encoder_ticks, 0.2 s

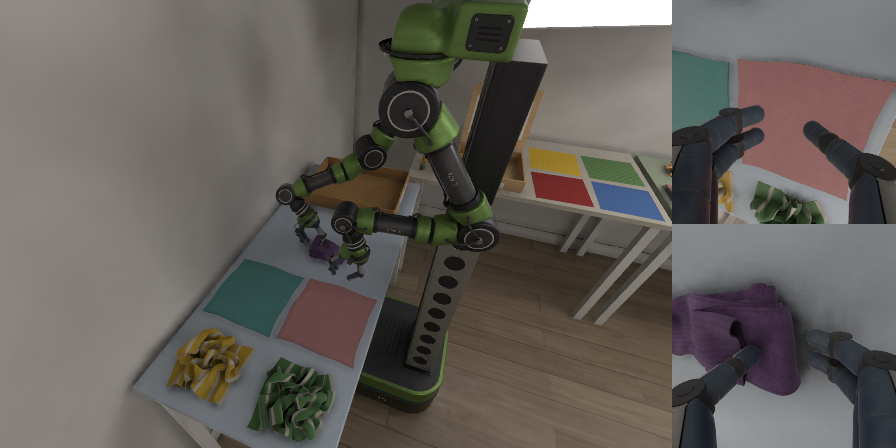R joints -32 25 48 26 -113 34, 410 51 837, -13 1 -99, 99 -1 -13, 42, tips 0 -30 146, 12 29 147, -12 29 147. L joints 10 -41 133 -5 -113 -11, 212 246 943, 32 1 -95, -95 1 -32, 35, tips 0 26 146, 12 -26 146, -12 -25 147. Torso joints 771. Base. Camera -19 896 1760, 27 -70 -66, -93 -36 0
1683,2331,2589,2341,763,2431,42,0,-30,146,12,29,147,-12,29,147,2159,1585,3557,1995,766,1923,35,0,26,146,12,-26,146,-12,-25,147,771,0,0,2048

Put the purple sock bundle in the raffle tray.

1687,2375,2486,2339,786,2401,42,0,-31,145,12,28,146,-12,29,147,2159,1585,3557,1995,766,1923,35,0,26,146,12,-26,147,-12,-26,147,771,0,0,2048
